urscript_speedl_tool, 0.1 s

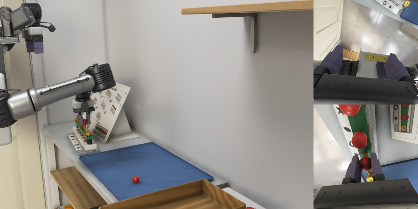R -359 471 1743, 0 100 0, 93 0 36, 24. L -562 128 1746, 0 100 0, 60 0 -80, 94. Base. Camera 596, -1 22 97, 100 3 0

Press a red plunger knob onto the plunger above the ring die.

speedl(in_tool([0.000, 0.000, 0.000, 0.00, 0.00, 0.00]), a=5) # right
rq_move(254) # right
speedl(in_tool([0.000, 0.000, 0.000, 0.00, 0.00, 0.00]), a=5) # left
rq_move(0) # left
set_base([0.000, 0.000, 0.00])
